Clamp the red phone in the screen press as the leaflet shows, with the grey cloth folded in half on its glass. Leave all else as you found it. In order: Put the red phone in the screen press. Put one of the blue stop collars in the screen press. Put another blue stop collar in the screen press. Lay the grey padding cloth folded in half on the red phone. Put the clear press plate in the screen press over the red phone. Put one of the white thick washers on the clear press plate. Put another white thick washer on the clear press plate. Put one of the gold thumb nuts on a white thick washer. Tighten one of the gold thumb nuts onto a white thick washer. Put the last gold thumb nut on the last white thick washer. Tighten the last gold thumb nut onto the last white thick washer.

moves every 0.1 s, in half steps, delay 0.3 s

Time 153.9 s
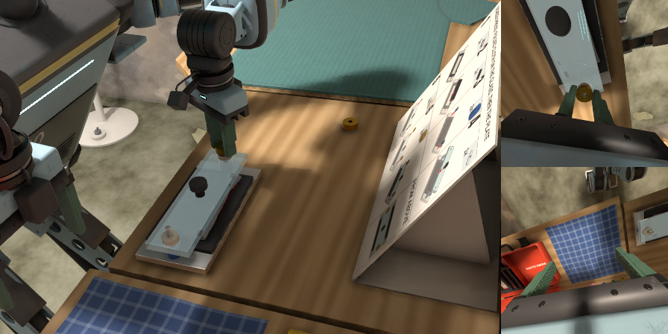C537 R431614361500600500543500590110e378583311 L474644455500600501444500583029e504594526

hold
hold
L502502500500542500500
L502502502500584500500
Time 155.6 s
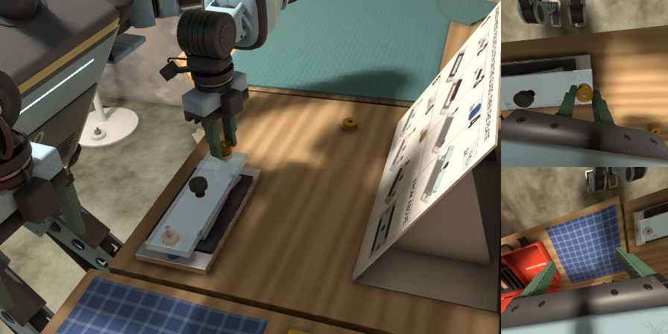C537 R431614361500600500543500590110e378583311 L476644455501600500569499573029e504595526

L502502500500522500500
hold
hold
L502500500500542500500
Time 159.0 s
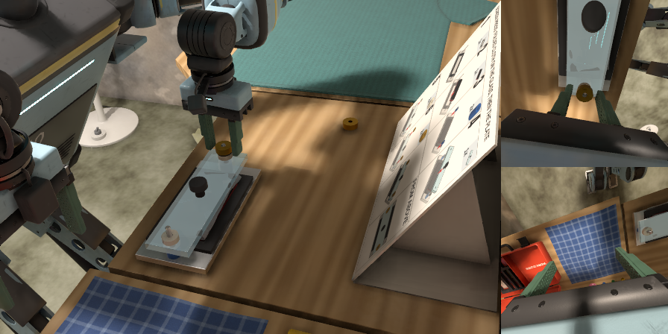C537 R431614361500600500543500590110e378583311 L474644455500600501407499536043e504593526

L500500500500478500500
L500500500500496500500
hold
hold
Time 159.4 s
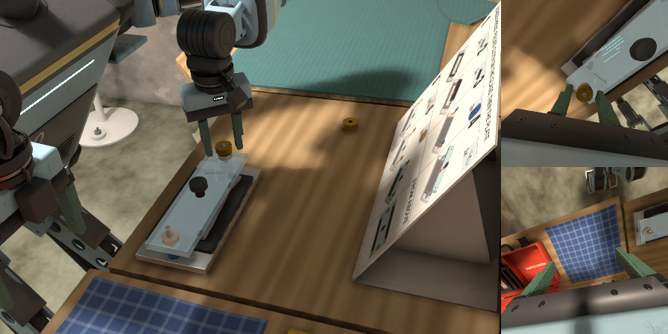C537 R431614361500600500543500590110e378583311 L474644454499600501405500469043e504593526

L500500500500502500495
hold
L500500500500500500495
hold
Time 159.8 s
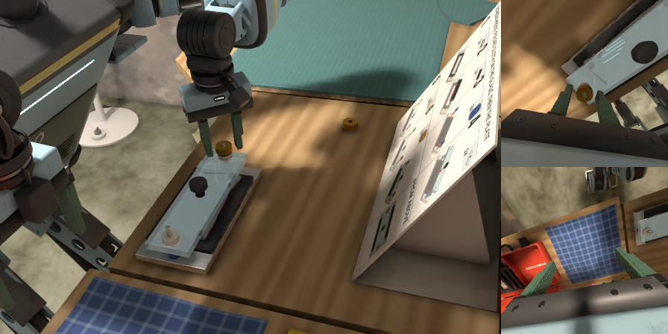C537 R431614361500600500543500590110e378583311 L474644454499600501405500469038e504593526

L500500500500500500495
hold
L500500500500500500495
hold
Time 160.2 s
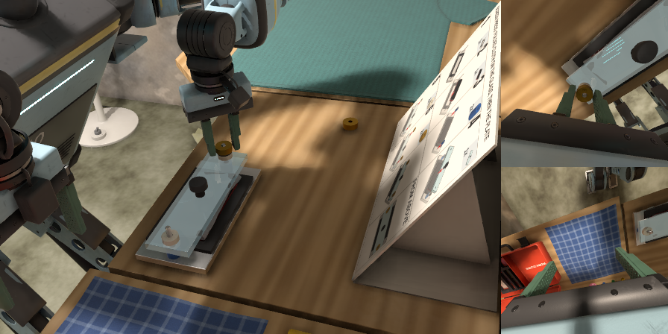C537 R431614361500600500543500590110e378583311 L474644454499600501405500469029e504593526

hold
hold
L500500500500538500500
L500502500500572500500e500498500
L500502500500554500500
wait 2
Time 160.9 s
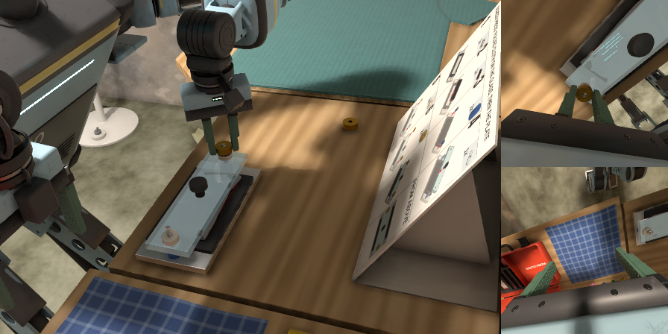C537 R431614361500600500543500590110e378583311 L474644454499600501401500487029e504593526

L500502500500500500500
hold
L500500500500506500500
L500500500500538500500
L500500500500566500500
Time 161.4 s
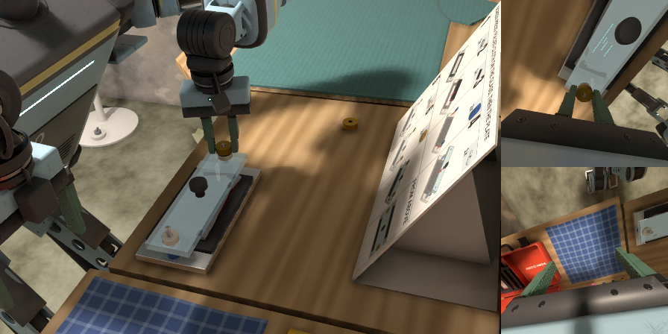C537 R431614361500600500543500590110e378583311 L474644454500600501400500504029e504592526

L500500500500550500500
L500500500500520500500
hold
hold
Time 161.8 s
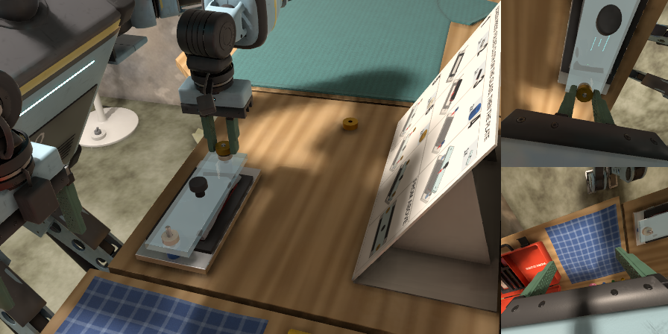C537 R431614361500600500543500590110e378583311 L474644455500600501406500534029e504593526

L500500500500538500500
L500500500500570500500e500498502
L500500500500552500500
L500500500500518500500
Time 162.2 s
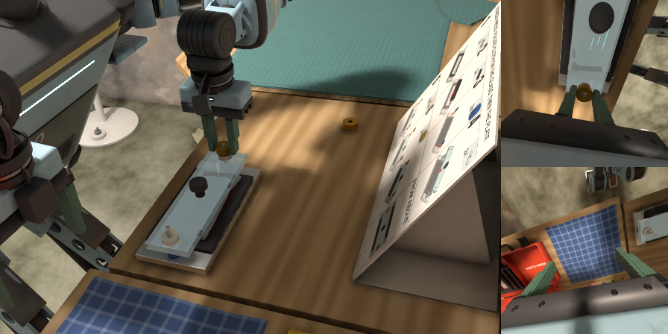C537 R431614361500600500543500590110e378583311 L474644455500600501412500548029e504594526

hold
hold
L500502500500540500500
L500502500500572500500
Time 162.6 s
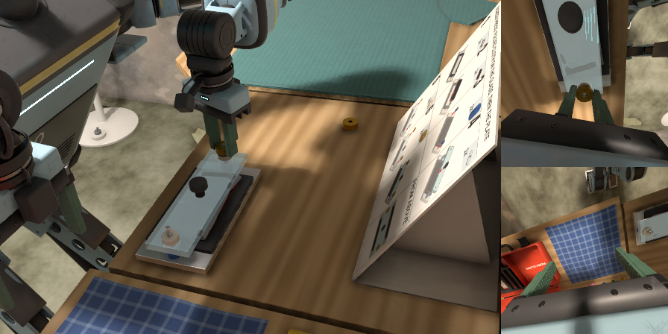C537 R431614361500600500543500590110e378583311 L474644455500600501426500567029e504593526

L500502500500554500500
hold
hold
hold
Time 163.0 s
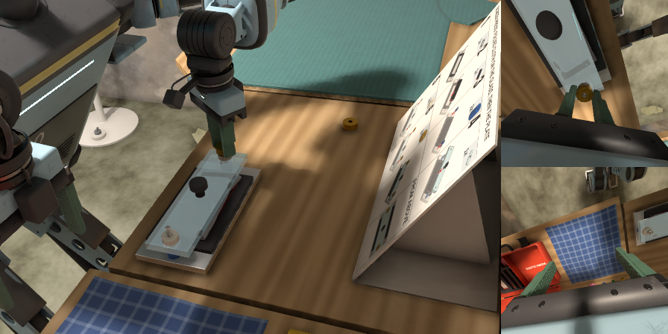C537 R431614361500600500543500590110e378583311 L475645455501600501450500587029e504594526

L500502500500538500500e500496500
L498502500500572500500
L498502500500554500500
hold
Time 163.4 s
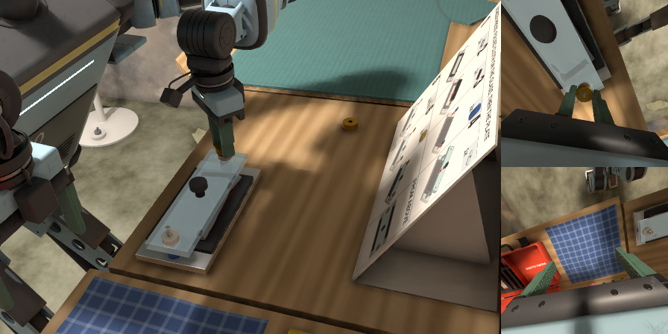C537 R431614361500600500543500590110e378583311 L475645455501600501456500590029e504594526

L500502500500504500500
hold
hold
L500502500500538500500
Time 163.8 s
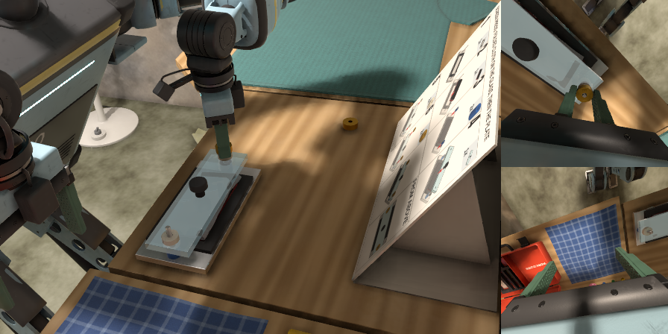C537 R431614361500600500543500590110e378583311 L475645456501600501486500599029e504594526

L500502500500570500500
L500502500500552500500e500498500
L500502500500520500500
hold
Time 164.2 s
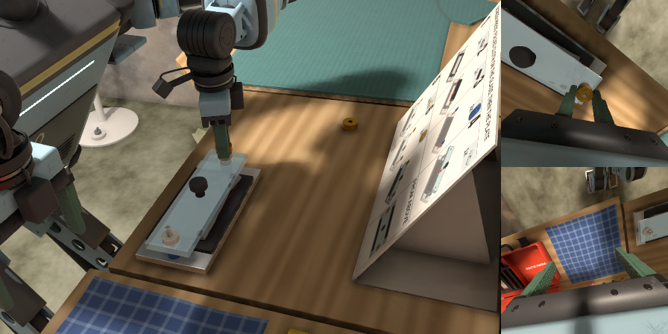C537 R431614361500600500543500590110e378583311 L475645456501600500505500600029e504594526

hold
L500502500500528500500
L500502500500552500500
L498502500500540500500
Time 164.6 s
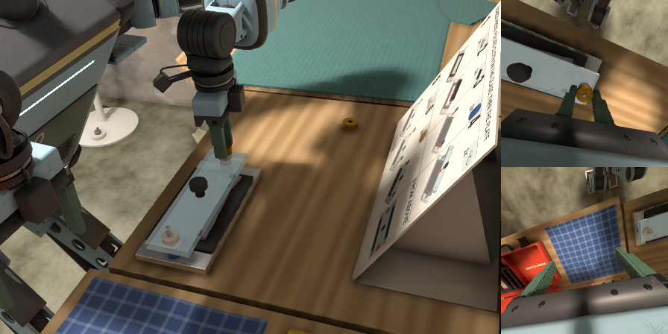C537 R431614361500600500543500590110e378583311 L475645456501600500521500598029e504594526

hold
hold
hold
L500502500500530500500
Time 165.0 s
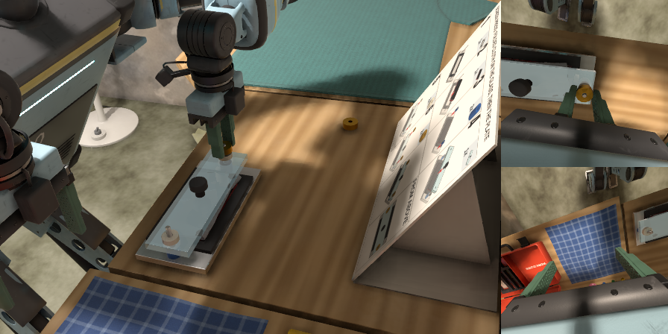C537 R431614361500600500543500590110e378583311 L476645455501600500545500589029e504595526

L500502500500554500500
L500502500500540500500e500498502
hold
hold
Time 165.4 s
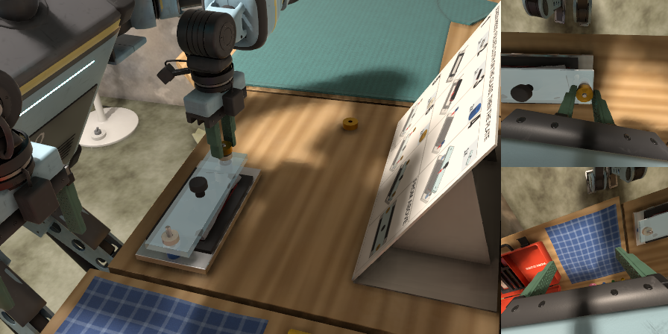C537 R431614361500600500543500590110e378583311 L476645455501600500558500581029e504595526

hold
L500502500500528500500
L500502500502552500500
L500502500502540500500
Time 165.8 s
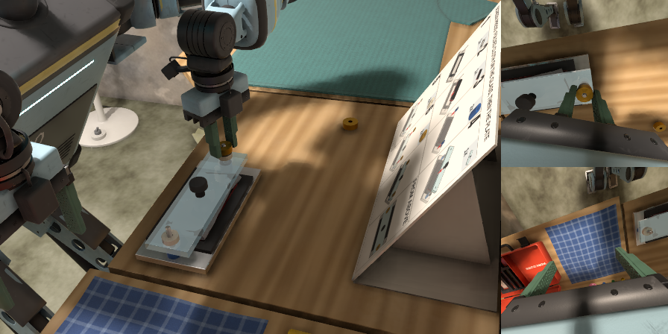C537 R431614361500600500543500590110e378583311 L476645455501600500567500574029e504594526

L500502500500516500500
hold
hold
L500502500500530500500
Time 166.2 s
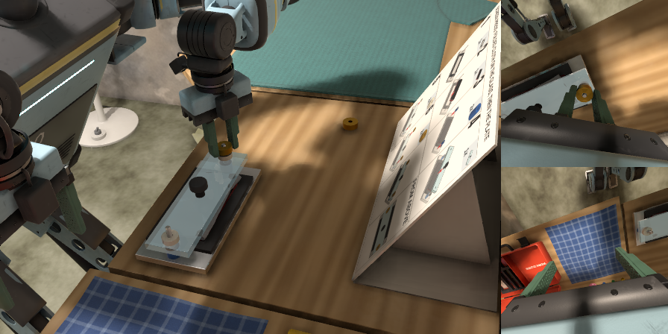C537 R431614361500600500543500590110e378583311 L476645455501600500584499555029e504595526

L500502500500554500500e500496502
L500500500500540500500
L500500500500514500505
hold
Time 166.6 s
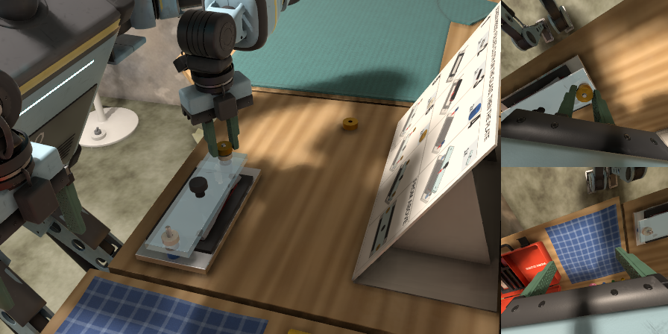C537 R431614361500600500543500590110e378583311 L476645455501600500591499542028e504595526

L500500500500500500505
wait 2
L500500500500528500500
L500500500500554500500
L500500500500542500500
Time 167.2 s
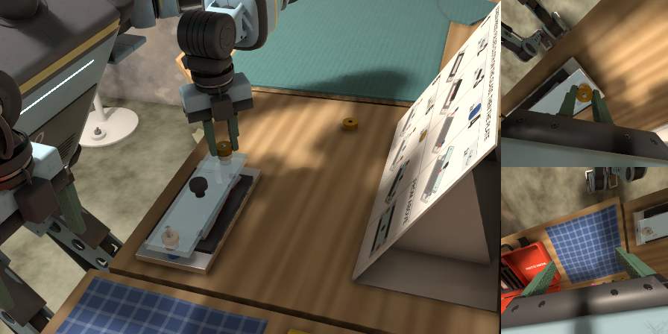C537 R431614361500600500543500590110e378583311 L476645455501600499595499531027e504595526

hold
hold
hold
L500500500500502500490
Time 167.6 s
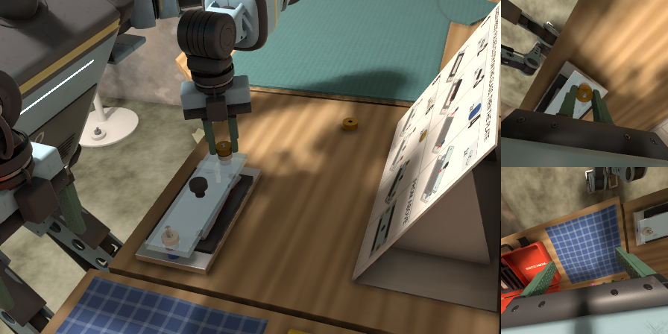C537 R431614361500600500543500590110e378583311 L476645455501600499600499506027e504595526

hold
hold
hold
hold
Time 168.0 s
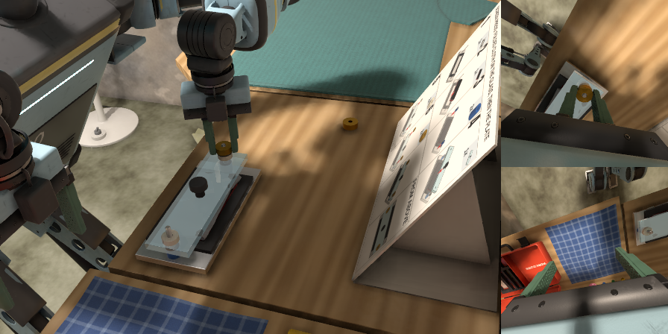C537 R431614361500600500543500590110e378583311 L476645455501600499600499506027e504595526

L500500502500516500500
L500500502500530500500
L500500502500524500500
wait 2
L500500502500518500500
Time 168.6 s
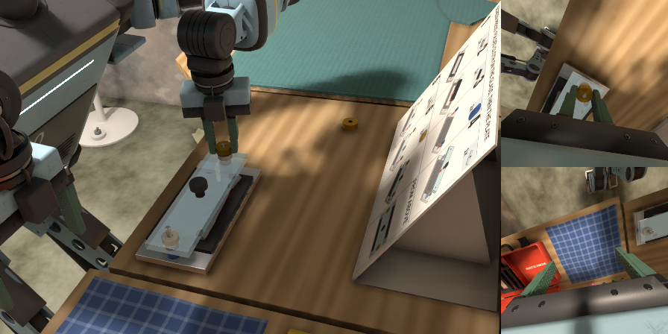C537 R431614361500600500543500590110e378583311 L476645455501600499600499493027e504596526

L500500502500532500500
L500500502500524500500
L500500502500512500500
hold
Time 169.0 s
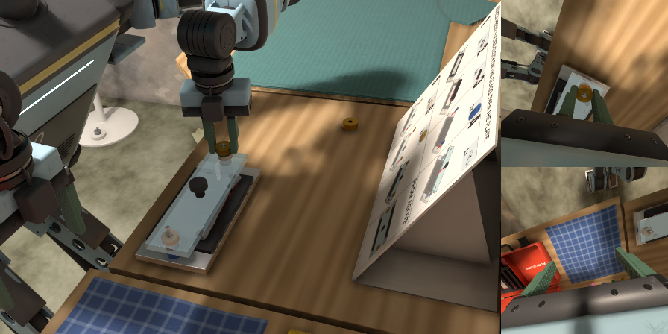C537 R431614361500600500543500590110e378583311 L476645454500600499598499482027e504596526

hold
L500498502500502500500
L500496502
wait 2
L500496502500500500517
hold
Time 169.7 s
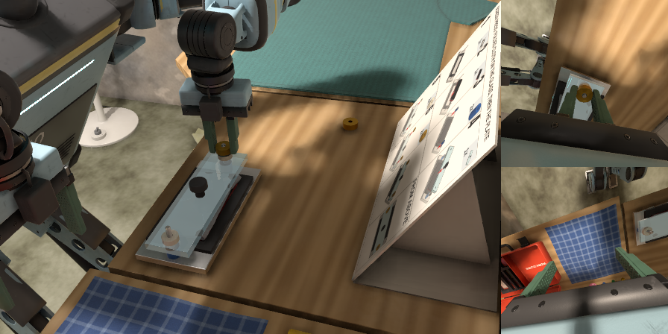C537 R431614361500600500543500590110e378583311 L476645454500600499598499479027e504596526

L500498500
hold
hold
hold
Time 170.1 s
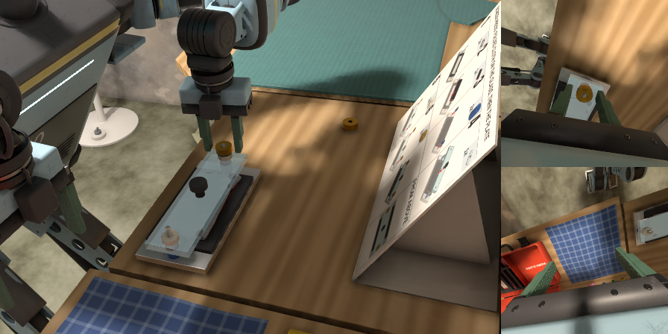C537 R431614361500600500543500590110e378583311 L476644455500600499598499479044e504596526

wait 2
L498492500500492500500
L498482500500482500500e500482498
L500470500500472500500
L502466500500466500500
L508472504500464500500
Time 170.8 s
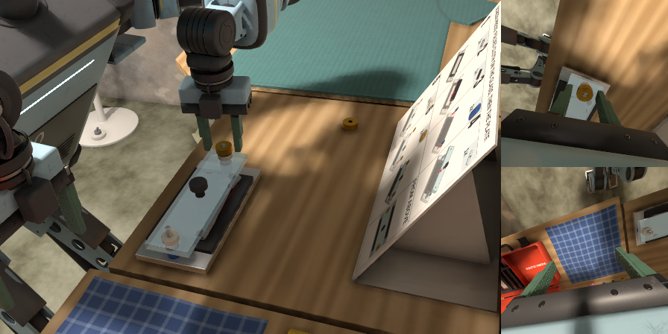C537 R431614361500600500543500590110e378583311 L476643455500600499599499483044e504596526

L516482508502464500500
L524490511502462500500
L526498511500462500500
L528500513500464500500
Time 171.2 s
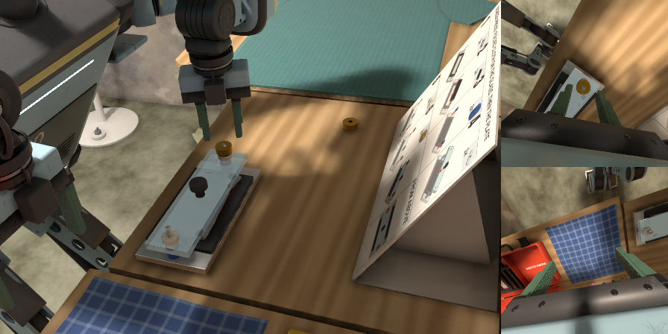C537 R431614361500600500543500590110e378583311 L478637456501600499599499512044e504591527

L528500515500464500505
L528498515500462500500e491492526
Re502504500 L528500515500462500500
L528500515500464498497
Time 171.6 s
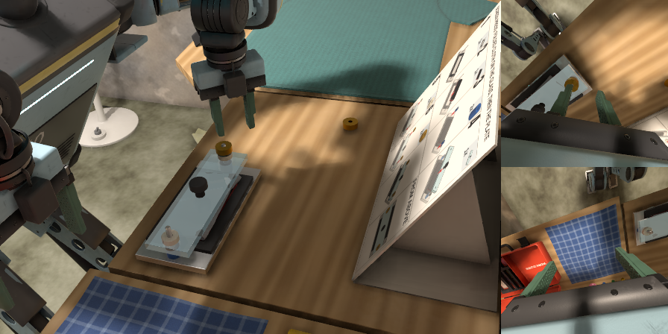C537 R431614361500600500543500590110e378583311 L483636459501600500593499535044e503591531

L528500515500464500500
L528496513500464500500e493494522
L528498515500464500500e491492522
L528498515500462498500
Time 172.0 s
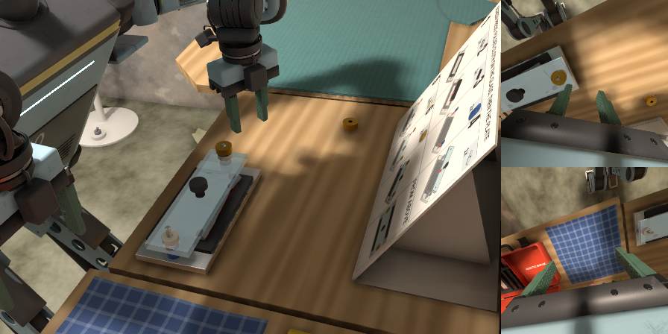C537 R431614361500600500543500590110e378584311 L489636462501600500580499560046e501591536

L528500515500462500500
L526502517500464500504
L528496515500464500500
L528496515500462500497
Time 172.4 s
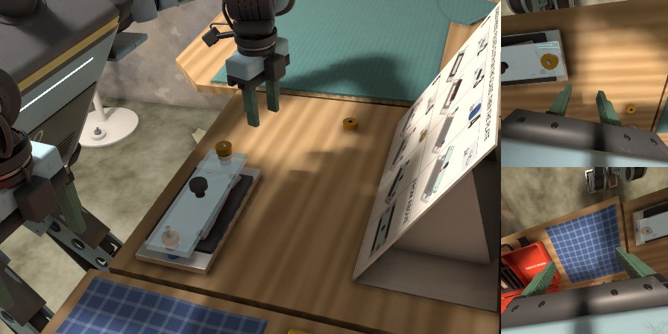C537 R431614361500600500543500590110e378583311 L495636466501600500560499580046e499590541

L528498515500462500500
L530500517500464500500
L530502517500464500500
L530504515500462498500
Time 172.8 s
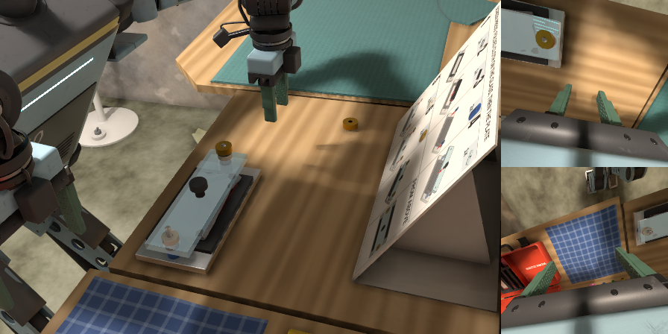C537 R431614361500600500543500590110e378583311 L501635469501600500535499594047e497590544

L532508515500462498500
L532510515500464500504
L530510515500464500500e494500512
L530510515500464500497e496498506
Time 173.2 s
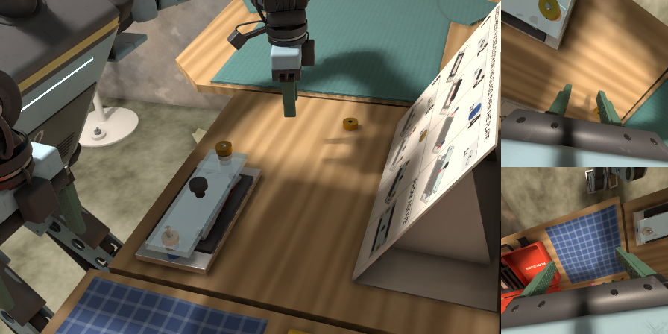C537 R431614361500600500543500590110e378583311 L507636473501600500508499600047e496591547

L532508515500464500500e496498506
L532510515500462500500
L532512517500462500500
L532512517500464500500
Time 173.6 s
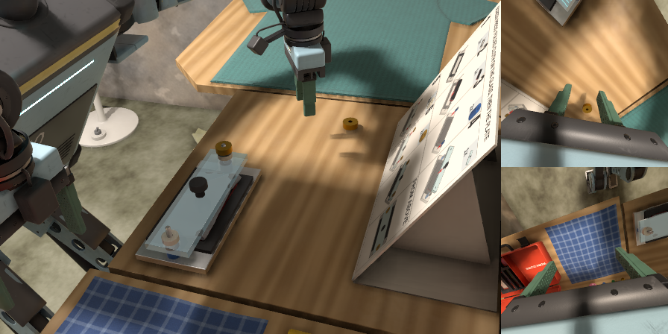C537 R431614361500600500543500590110e378583311 L514638476501600501477499597048e495591550

L532510517500464498500
L532508517500462498500
L530508517500462500500
L530510517500464500500
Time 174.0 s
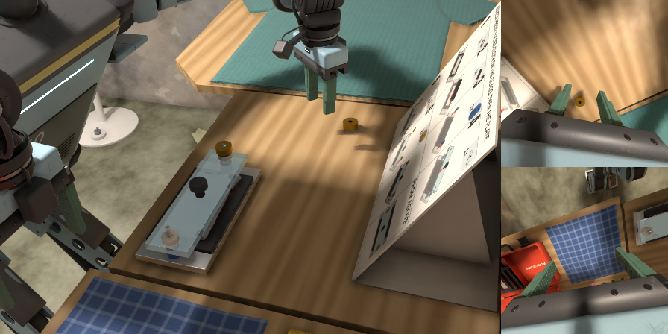C537 R431614361500600500543500590110e378583311 L521641480500600501451499587048e494592551

L532512517500464500500
L532512515500464500500
L528514515500462500500
L524528511500462498500
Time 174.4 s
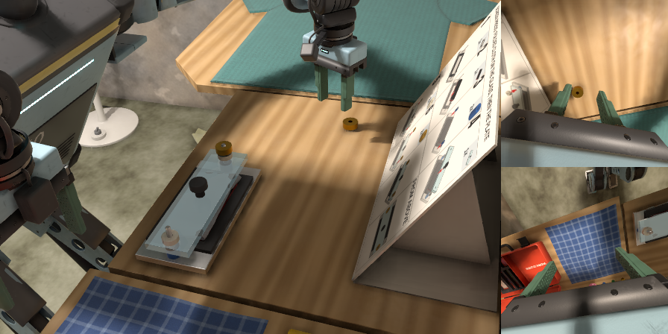C537 R431614361500600500543500590110e378583311 L528643484500600501428499570048e493593551

L520542510500464498500
L514542506500472500500
L508530504500482500500e500502500
L504516502500490500500
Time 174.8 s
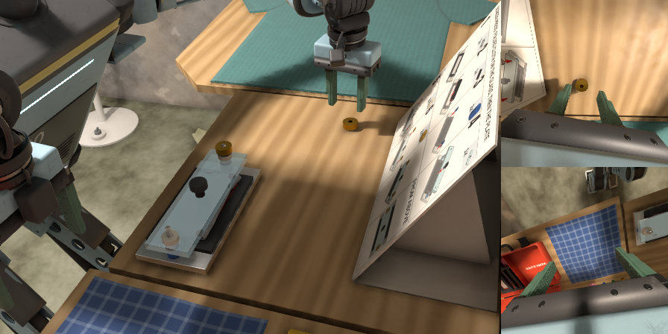C537 R431614361500600500543500590110e378583311 L533647486500600501413500550048e493595551

hold
hold
hold
L500506498
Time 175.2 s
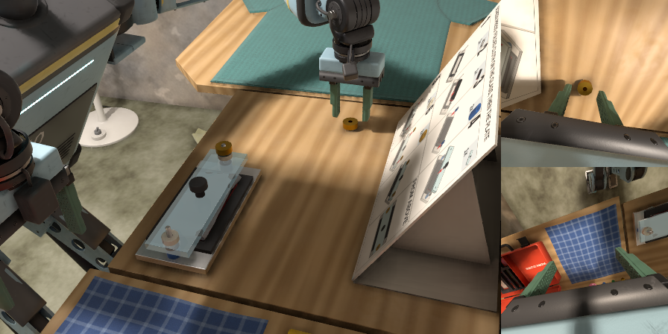C537 R431614361500600500543500590110e378583311 L534653487500600501408499539048e494596551

L498512498
L498518500
L498520500
L500518500
L500512498
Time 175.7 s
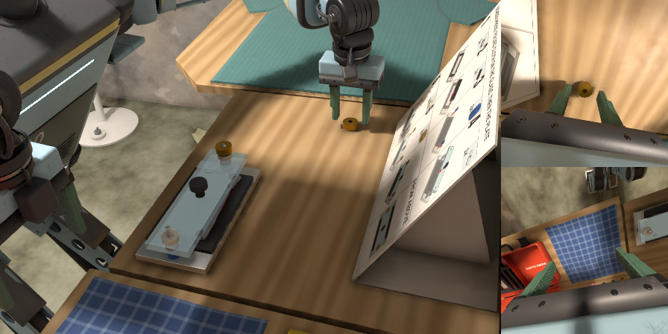C537 R431614361500600500543500590110e378583311 L534655486500600501408499539048e494597551

L500506500
hold
hold
hold
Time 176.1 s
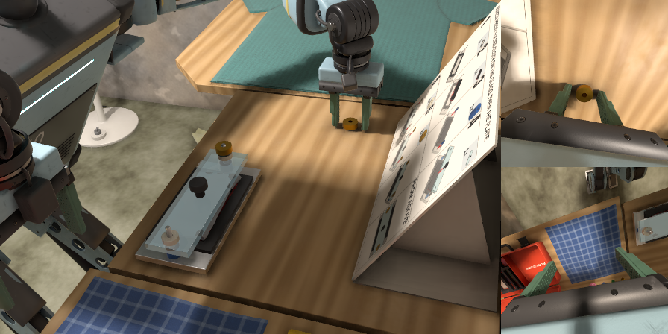C537 R431614361500600500543500590110e378583311 L534658486500600501408499539048e494598551

L498500500500500500495
hold
L500500500500500500495
hold
L500500500500500500495
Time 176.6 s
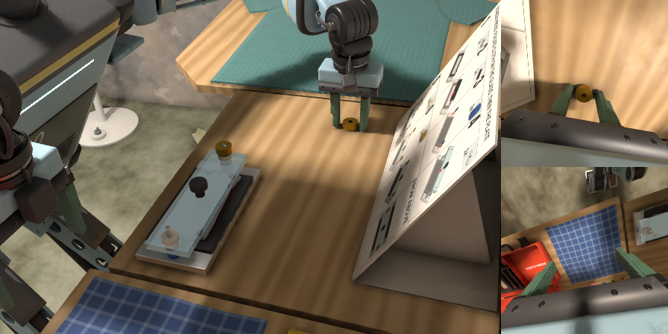C537 R431614361500600500543500590110e378583311 L534658486500600501408499539043e494598551

hold
L500500500500500500495
hold
L500500500500500500495
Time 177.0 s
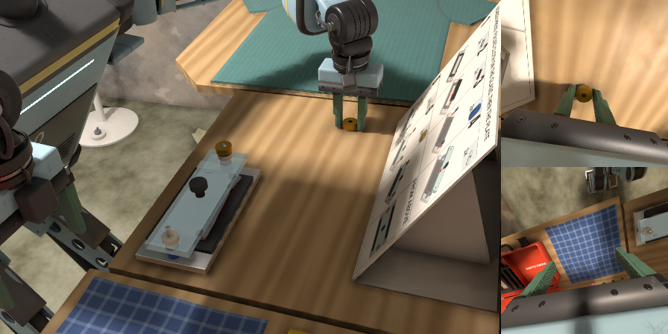C537 R431614361500600500543500590110e378583311 L534658486500600501408499539033e494598551

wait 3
L500482498500492500500
L498460496500482500500
L492444492500474500500
L484440486500468500500
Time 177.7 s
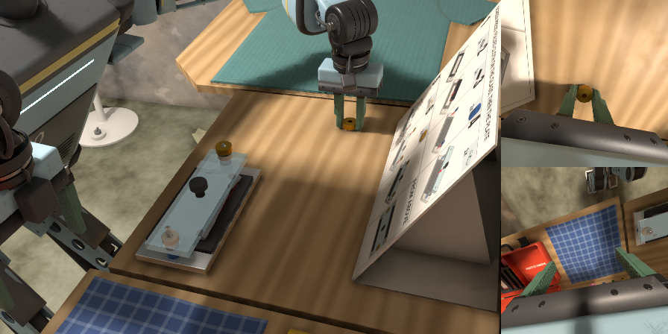C537 R431614361500600500543500590110e378583311 L534658486500600501408499539028e494598551

L473454475500466500500
L465470465500464500500
L459482461500464500500
L459484459500464500500e512490480
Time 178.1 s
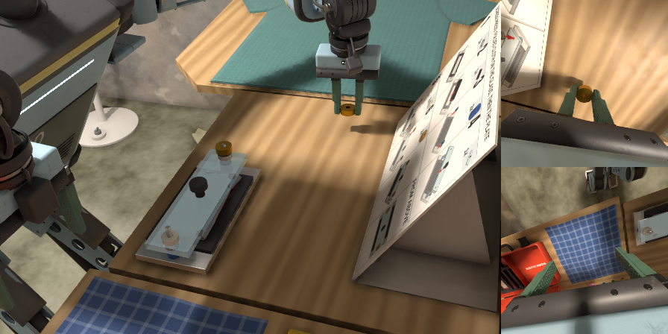C537 R431614361500600500543500590110e378583311 L531646484500600501402500518028e494594550

L461482459500462500500e512488480
L461482459500462502500e513490474
L459482457500464502500e513490472
L459484457500464500500e513492472
